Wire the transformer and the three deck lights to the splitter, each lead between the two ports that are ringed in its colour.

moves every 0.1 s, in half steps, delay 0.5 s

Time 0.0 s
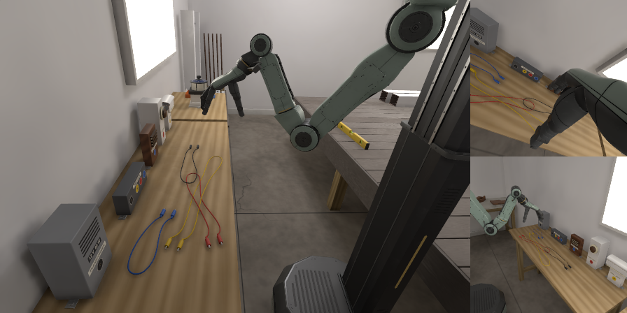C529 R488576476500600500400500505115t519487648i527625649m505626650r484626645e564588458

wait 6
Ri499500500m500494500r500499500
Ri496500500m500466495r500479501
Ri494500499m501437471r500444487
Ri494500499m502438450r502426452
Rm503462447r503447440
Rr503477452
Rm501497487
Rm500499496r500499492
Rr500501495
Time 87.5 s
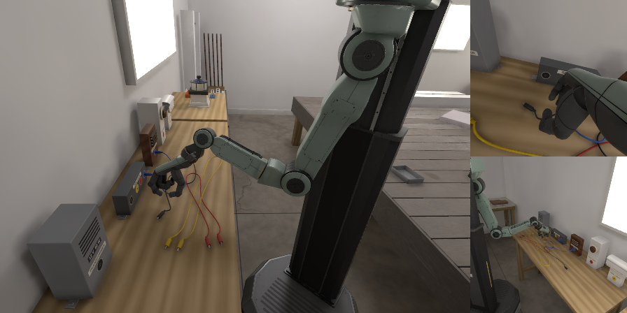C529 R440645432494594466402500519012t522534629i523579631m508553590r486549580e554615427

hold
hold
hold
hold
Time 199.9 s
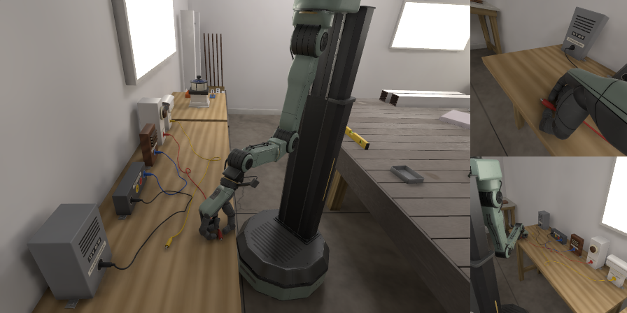C529 R491658400517594470414500450011t522535629i524578631m507553589r487548579e557616504

Rt500499501
hold
hold
R500504500i500500501
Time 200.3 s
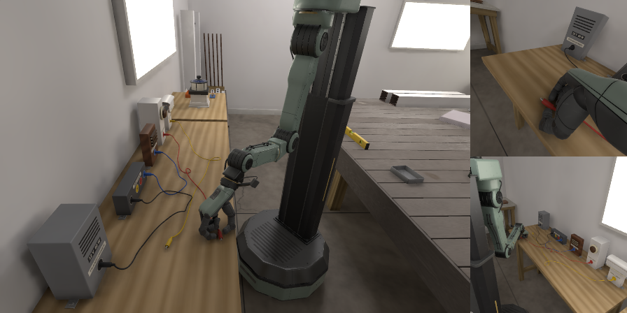C529 R491658400517594470414500450012t522535628i523578630m507553589r487548579e557616504

hold
Rt499503501i500497501
Rt500504500i501495500
hold
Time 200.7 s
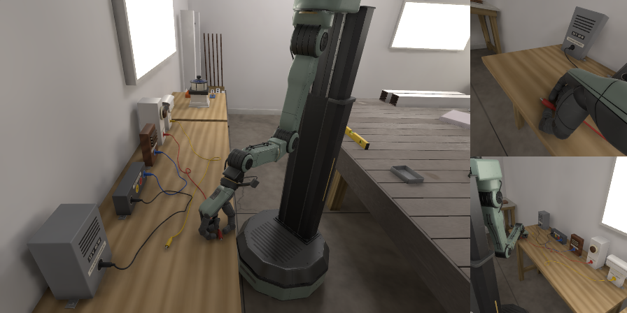C529 R491658400517594470414500450012t523535628i523579630m507553589r487548579e557616504

Rt500503500i501495500
Ri500495500
Ri500495500
Rt499502500i500495500
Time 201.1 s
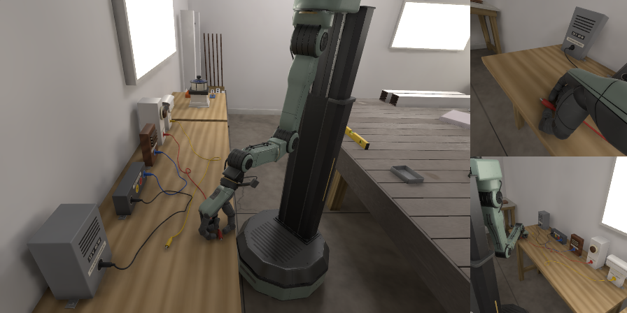C529 R491658400517594470414500450011t522535628i523578631m507553589r487548579e557616504

Rt499502500i500495500
Rt499499500i500499499
Rt500503499i501496498m500500499r500500499
Rt501507497i502493496m501500496r500500496
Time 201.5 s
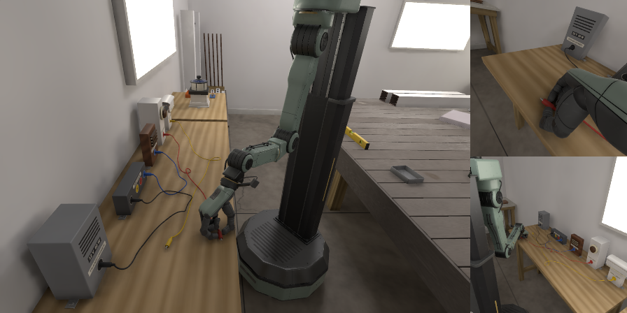C529 R491658400517594470414500450004t523539628i524571631m507553589r487548579e557616504

Rt501509497i502491496
Rm500500496r500500496
Rm500500496r500500497
Rm500500496r500500497
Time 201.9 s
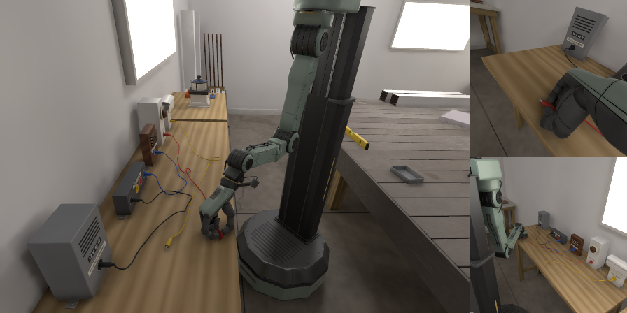C529 R491658400517594470414500450002t522539628i524569631m507553589r487548579e557616504

Rm500500496r500501497
Rt501508497i501492496m500500496r500501497
hold
Rm500500497r500501497
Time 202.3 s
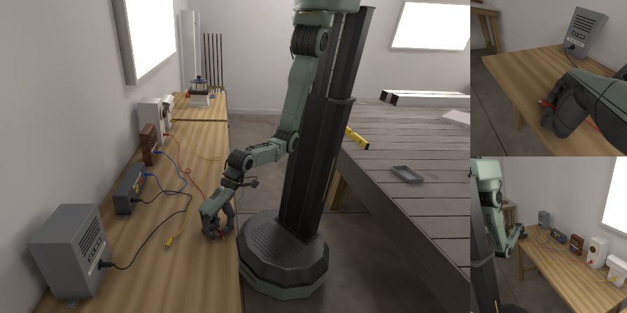C529 R491658400517594470414500450000t522541627i526567630m508553585r487548575e557616504

Rm500501497
hold
Rm500501498r500501498
R498494501
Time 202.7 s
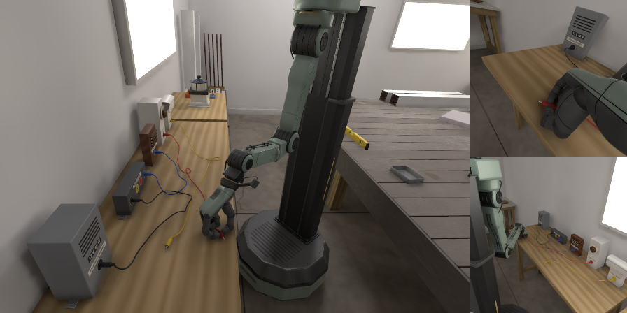C529 R491658400517594470414500450000t522541627i525566630m508553580r487549571e557616504

R498480501
R495462506500506500500t501507498i501494497r500501500
R487448516500512500500t501504499i500497499
R475446534499526503500i500496499
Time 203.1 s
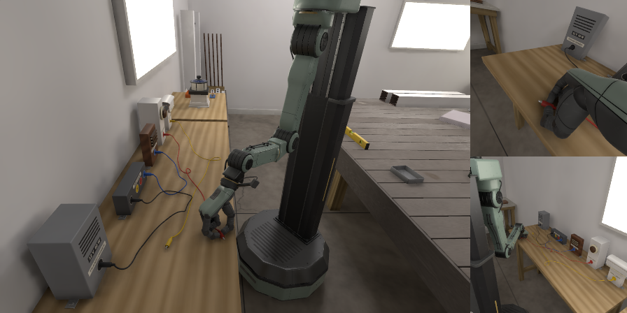C529 R491658400517594470414500450000t522541627i525566630m508554576r487550569e557616504

R460452551499540503500t501505498i500495498
R454460560499546503500t502506498i501494497
R451468563499548503500t501507497i501493496
R451482563501548504500t502508497
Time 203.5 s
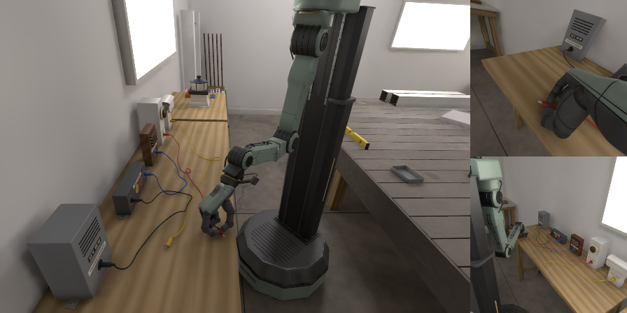C529 R490653401516594470412500452000t522541628i525566630m508554576r487551567e557616504

R452492561501550504500t502509497i502492496
R452500561502550503500
R451502560502548503500i502491496
R451502560502548503500t502509496
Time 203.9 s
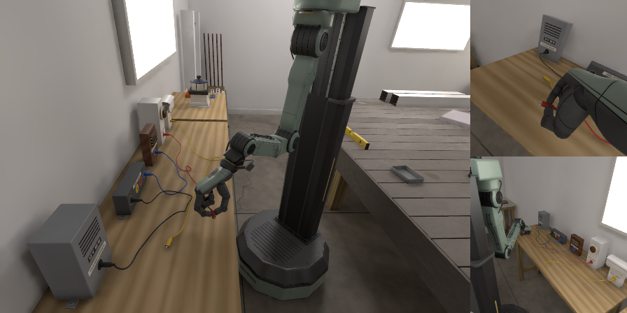C529 R480642414503594466401498485000t522541628i525566631m508554576r487552568e558617507

R455504558502546503500
R462504548502538503500
R470504535502530503500
R481502522501518502500i501492495
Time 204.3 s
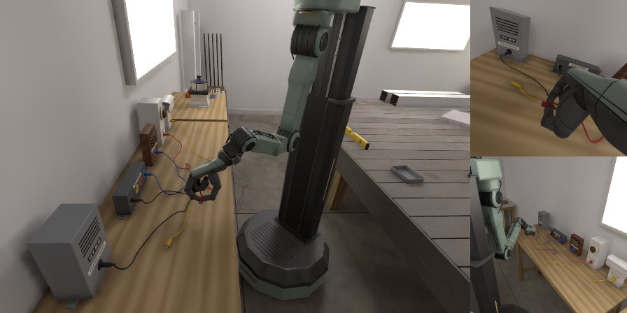C529 R470641426490594467402496517000t522541628i526566631m508554576r487552568e558617507

Rt501506498i500495497
R498500501503502501500t501504499i500496498
Rm500500501
Rt502504498
